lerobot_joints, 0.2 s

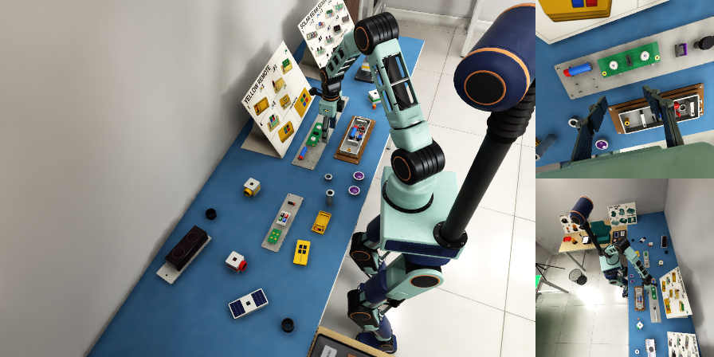R joints 53 38 -2 108 2 33 -43, 298 -391 880, 0 -1 -100, -25 -97 1, 78. Torso joints 396. Base. Camera 230 797 2036, 18 -61 -77, -98 -19 -8
{"j1.pos": 53.5, "j2.pos": 38.4, "j3.pos": -2.4, "j4.pos": 107.9, "j5.pos": 2.0, "j6.pos": 33.5, "j7.pos": -42.8, "grip.pos": 56, "t1.pos": 396.4, "forward.pos": 0.0, "left.pos": 0.0, "turn_left.pos": 0.0}

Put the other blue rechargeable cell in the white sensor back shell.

{"j1.pos": 46.0, "j2.pos": 38.8, "j3.pos": -2.5, "j4.pos": 107.2, "j5.pos": 2.6, "j6.pos": 34.0, "j7.pos": -36.0, "grip.pos": 56, "t1.pos": 396.4, "forward.pos": -0.3, "left.pos": 0.1, "turn_left.pos": 0.0}
